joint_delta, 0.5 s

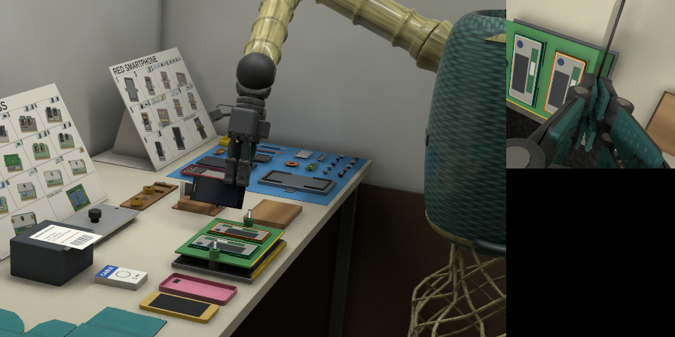R joints 115 20 65 116 101 47 -77, 601 148 934, 7 32 -95, -21 -92 -33, 2. Torso joints 595. Base. Camera 372 1862 1494, 11 -95 -30, -99 -13 7

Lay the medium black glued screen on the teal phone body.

R469411515489355381670498 B500500500
